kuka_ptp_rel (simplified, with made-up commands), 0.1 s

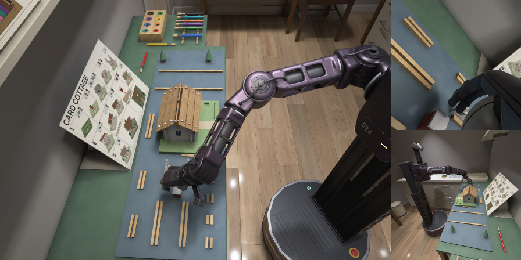R joints 88 15 -115 55 62 -67 80, 663 -153 64, -8 -16 -98, 87 -49 0, 34, tips 13 16 104, 20 63 106, 5 63 106, -8 34 56, -18 33 50. Torso joints 692. Base. Camera 709 240 877, -18 -58 -80, -93 36 -5

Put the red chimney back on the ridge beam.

PTP_REL {A1 -0.92, A2 -0.53, A3 -0.01, A4 -1.20, A5 -0.30, A6 0.63, A7 -0.07}
GRIP(34.1)
